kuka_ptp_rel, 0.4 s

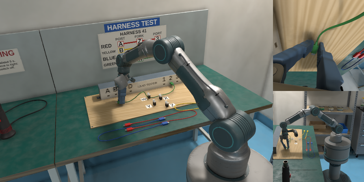R joints -18 48 69 16 70 -77, 636 261 27, -18 21 -96, -98 1 19, 16. Torso joints 35. Base. Camera -435 517 679, 84 -28 -47, -35 -94 -7

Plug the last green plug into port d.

PTP_REL {A1 2.36, A2 -1.63, A3 2.92, A4 -1.78, A5 -0.36, A6 -2.40}
GRIP(12.4)
